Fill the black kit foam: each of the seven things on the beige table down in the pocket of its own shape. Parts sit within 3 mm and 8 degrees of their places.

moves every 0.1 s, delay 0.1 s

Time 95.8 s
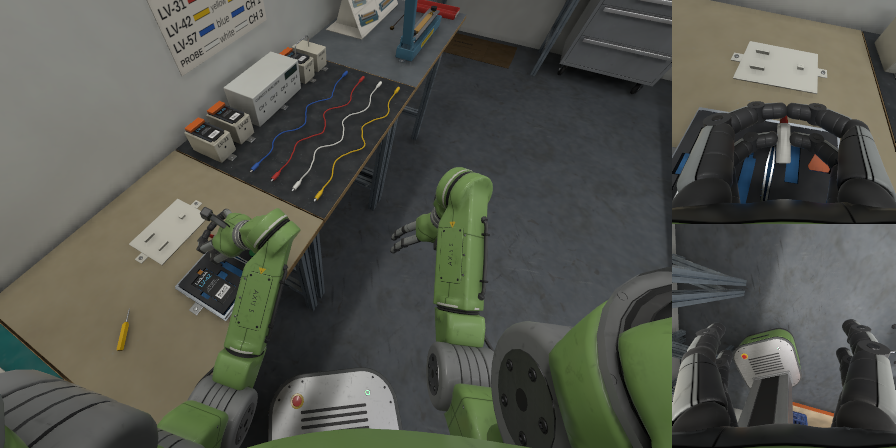C557 R557666338497600508599504485126t518426647i518574647m482574647r482426647e550627260 L428650338427559534537492593000t518509630i518495630m482486631r482514631e453643248

L516507505497507503500
L508508503
L503507500t500498499
L500505499501501499500
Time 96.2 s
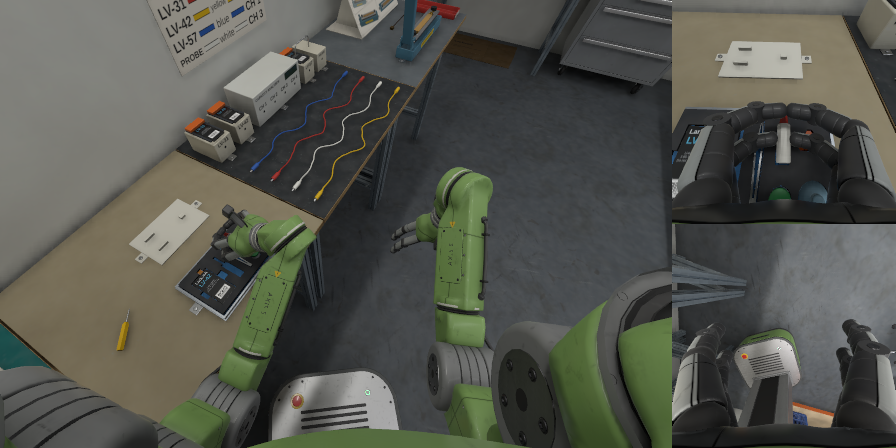C557 R557666338497600508599504485126t518426647i518574647m482574647r482426647e550627260 L435653341427556539548501588000t518509630i518495630m482486631r482514631e454644248

hold
L499500499500500500500
hold
hold
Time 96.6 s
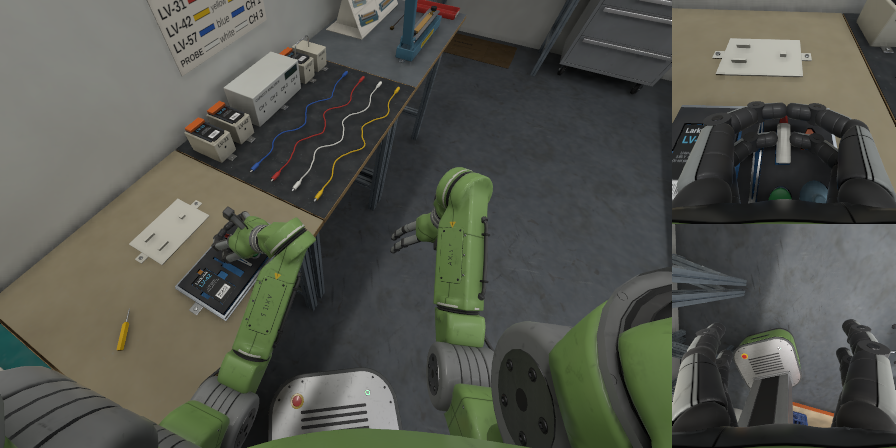C557 R557666338497600508599504485126t518426647i518574647m482574647r482426647e550627260 L435654341428557540549500587000t518508630i518495630m482486631r482514631e454644248

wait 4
L499500499
hold
Lt500499499
hold
hold
L500502498
L500504498500500499500
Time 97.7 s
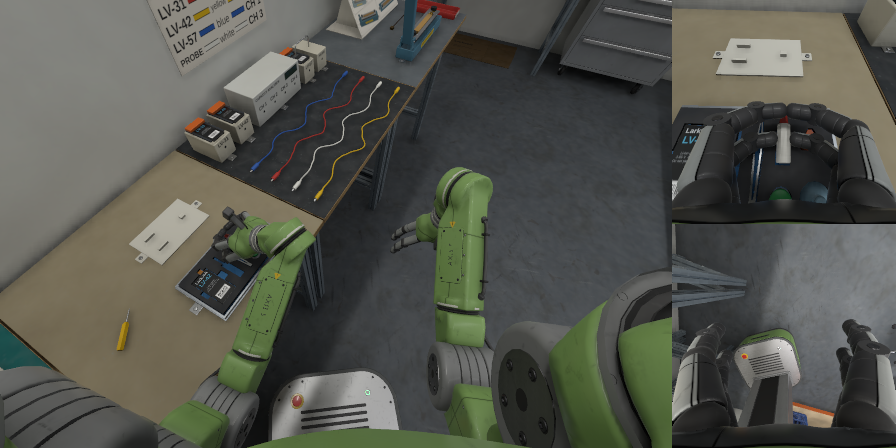C557 R557666338497600508599504485126t518426647i518574647m482574647r482426647e550627260 L434654341428557540549500587000t518509630i518495630m482486631r482514631e454644248

L499505498
L499503499
hold
L500500499
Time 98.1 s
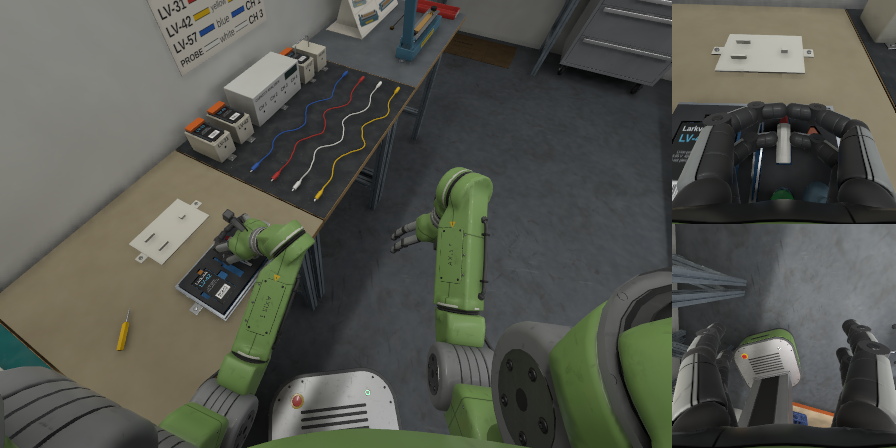C557 R557666338497600508599504485126t518426647i518574647m482574647r482426647e550627260 L434656340428557540549500587000t518509630i518495630m482486631r482514631e453644247

L500500499
hold
hold
L501499500500501500500
hold
hold
L500500499
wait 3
